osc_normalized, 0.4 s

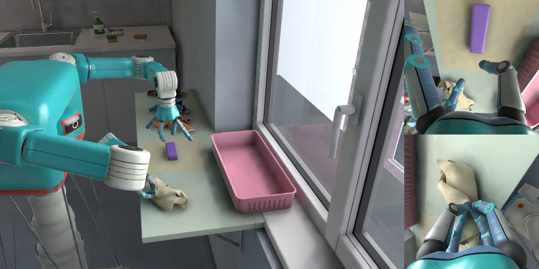R 376 -107 36, 54 0 -84, -79 35 -51, 0, tips 0 -7 123, 7 0 123, 0 5 121, -10 0 123. L 434 133 120, 0 0 -100, 58 82 -1, 40, tips 0 27 123, 96 0 109, 0 -27 123, -96 0 108. Base. Camera 465 -1093 768, 7 88 -47, 100 -8 -1

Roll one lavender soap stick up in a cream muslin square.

[-0.017, -0.006, 0.011, 0.000, 0.000, 0.000, 0.46, 0.000, -0.238, 0.085, 0.279, 0.000, 0.126, 0.000, 0.264, 0.120, -0.269, 0.000, 0.129, 0.000, 0.000, 0.000, 0.000, 0.000, 0.000, 0.36, 0.000, 0.000, 0.000, 0.000, 0.000, 0.000, 0.000, 0.000, 0.000, 0.000, 0.000, 0.000, 0.000, 0.000, 0.000]
